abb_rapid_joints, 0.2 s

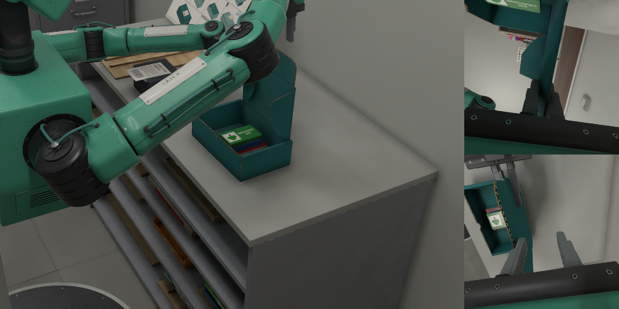R joints 115 4 -99 53 -70 95 -42, 709 13 1073, 10 0 -99, 99 3 10, 46. L joints 66 39 -62 86 140 -53 110, 666 63 950, 2 -99 -16, 100 1 1, 10. Torso joints 489. Base. Camera -202 -1226 1777, 44 69 -57, 86 -51 5
T_ROB_R: MoveAbsJ [115.0,3.6,-98.9,53.4,-70.2,95.1,-42.2], vmax, fine, tool0;
T_ROB_R: g_MoveTo 45.7;
T_ROB_L: MoveAbsJ [65.8,39.0,-61.5,85.6,139.7,-52.6,110.4], vmax, fine, tool0;
T_ROB_L: g_MoveTo 9.6;
Set_torso [488.7];
Set_base [0.0,0.0,0.0];

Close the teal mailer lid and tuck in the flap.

T_ROB_R: MoveAbsJ [115.7,4.7,-99.1,58.7,-67.6,95.3,-39.0], vmax, fine, tool0;
T_ROB_R: g_MoveTo 51.7;
T_ROB_L: MoveAbsJ [65.5,39.1,-61.8,85.4,139.4,-52.4,110.3], vmax, fine, tool0;
T_ROB_L: g_MoveTo 0.0;
